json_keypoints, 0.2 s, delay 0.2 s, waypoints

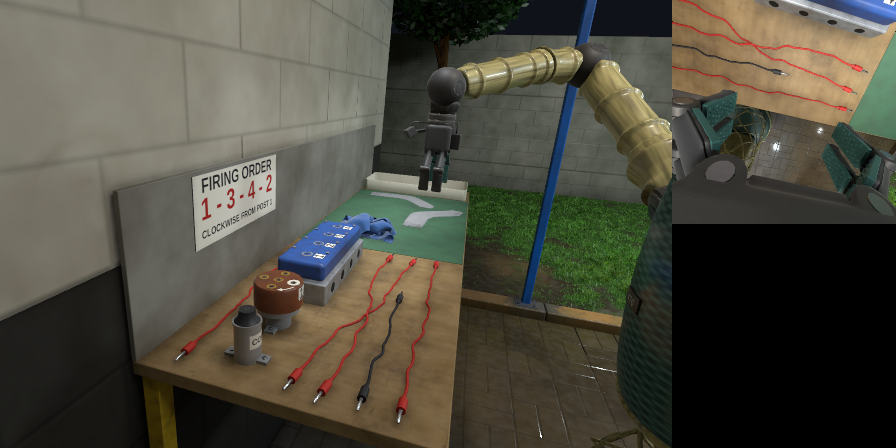R 578 -267 311, 0 0 -100, 0 -100 0, 112. Camera 454 751 520, 33 -89 -31, -93 -36 5
{"arm": {"points": [577.1, -267.3, 431.0, 577.4, -201.0, 311.2, 577.6, -332.9, 310.8]}}

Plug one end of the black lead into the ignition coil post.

{"arm": {"points": [615.2, -163.1, 430.7, 606.1, -97.7, 310.7, 624.6, -228.4, 310.7]}}
